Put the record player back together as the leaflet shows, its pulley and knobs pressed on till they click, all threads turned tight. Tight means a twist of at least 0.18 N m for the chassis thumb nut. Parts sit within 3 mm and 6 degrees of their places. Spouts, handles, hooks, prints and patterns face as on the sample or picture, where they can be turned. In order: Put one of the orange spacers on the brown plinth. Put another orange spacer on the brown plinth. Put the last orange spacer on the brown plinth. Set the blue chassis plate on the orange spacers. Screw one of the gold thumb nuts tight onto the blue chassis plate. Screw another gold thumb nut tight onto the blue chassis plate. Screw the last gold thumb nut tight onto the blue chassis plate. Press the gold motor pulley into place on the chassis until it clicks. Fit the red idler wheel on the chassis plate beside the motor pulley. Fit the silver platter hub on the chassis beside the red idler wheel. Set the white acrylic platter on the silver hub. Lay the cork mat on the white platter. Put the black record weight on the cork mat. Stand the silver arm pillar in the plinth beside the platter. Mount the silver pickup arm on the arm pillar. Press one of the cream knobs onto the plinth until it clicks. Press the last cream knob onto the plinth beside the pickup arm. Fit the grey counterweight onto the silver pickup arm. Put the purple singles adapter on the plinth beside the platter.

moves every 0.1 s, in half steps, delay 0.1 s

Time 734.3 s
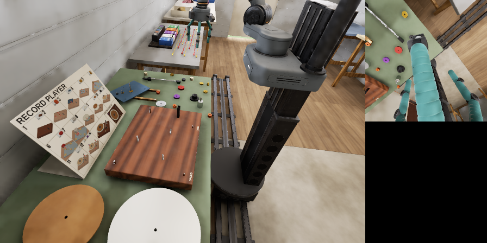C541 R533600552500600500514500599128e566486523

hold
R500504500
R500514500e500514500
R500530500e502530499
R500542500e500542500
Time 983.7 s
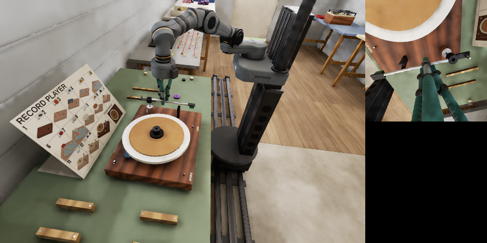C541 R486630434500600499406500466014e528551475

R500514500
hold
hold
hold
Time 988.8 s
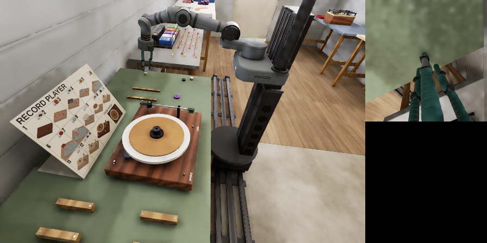C541 R445650564491600501402492483042e509565554

hold
R500510500
R499524498
R499538496
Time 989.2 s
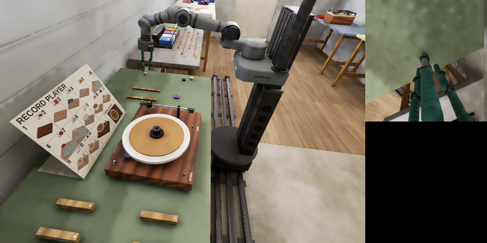C541 R445652564491600501402492483042e509566554

R497542497
R498534501
R500520500500500500460
R500508500501500502460
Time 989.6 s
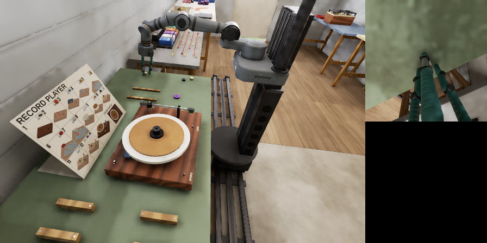C541 R445659564491600501402492483041e508570554

R500504500501500502460
R501502502500500500500
hold
hold
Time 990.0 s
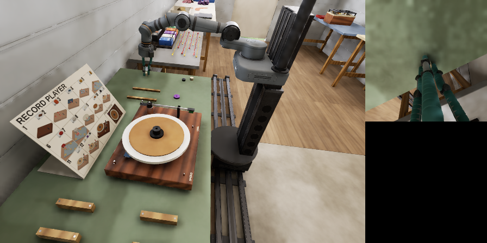C541 R445660564491600502402491483025e508570554

hold
hold
R501480497
R505458492e509468501
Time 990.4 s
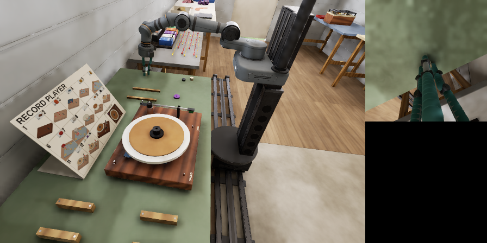C541 R445659564491600502402491483024e508569554

R525442469499500498500
R551442447
R565454429499498496500
R573470420
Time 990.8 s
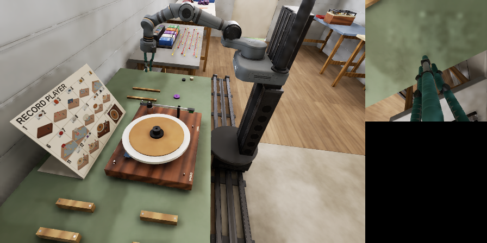C541 R454647554491600501402491482024e515552551

R574480417
R576480416499500496500
R576480416500498494500
R575480415
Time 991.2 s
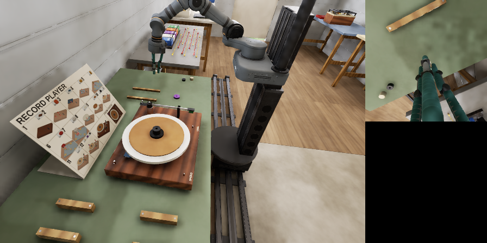C541 R470642536493600501402493482024e525539543

R573480415
R574480417498500494500e545472466
R574480417e542474465
R574480417
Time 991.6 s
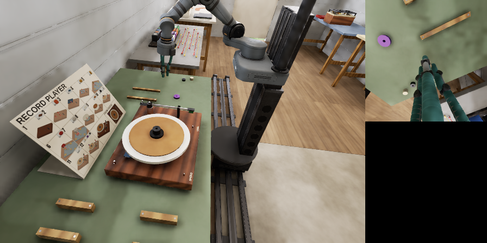C541 R486638518495600501402495481024e535532535

R573480415499498496500
R573480415
R571480416499498496500
R571480416
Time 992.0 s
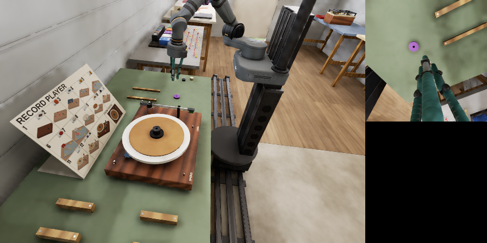C541 R501634499496600500402496481024e544525526

R572480418500500496500
R574480417500498496500
R573480415498498494500
R568480419
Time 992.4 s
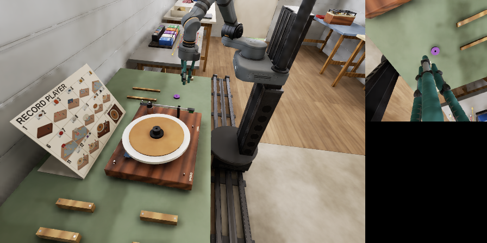C541 R517629481498600500402498480024e552522517

R555484437
R539490456
R520494478499500498500
hold
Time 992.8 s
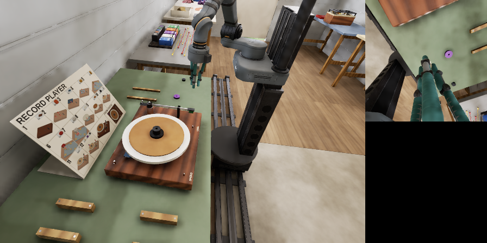C541 R526627471499600500402499480024e556521512

hold
hold
hold
B500504500
B500512500
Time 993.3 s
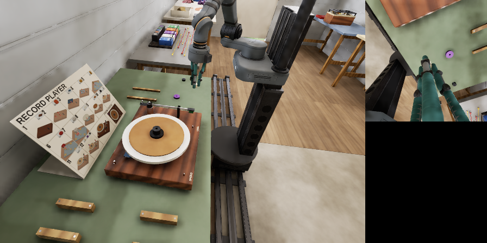C541 R526627471500600499402499480024e555521511

B500522500
B500531500
B500539500
B500546500
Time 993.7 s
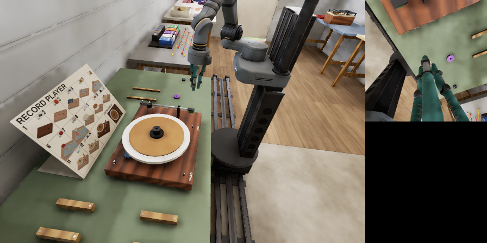C541 R524627461500600499402499480024e554521499

B500552500
B500558500
B500563500
B500566500
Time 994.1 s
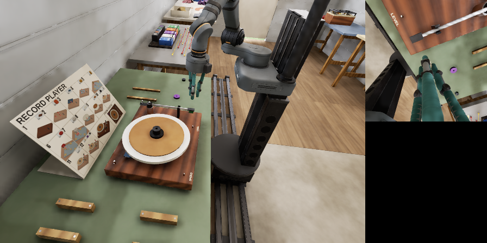C541 R521627438500600499402499480024e550521475

B500569500
B500570500
B500570500
B500569500
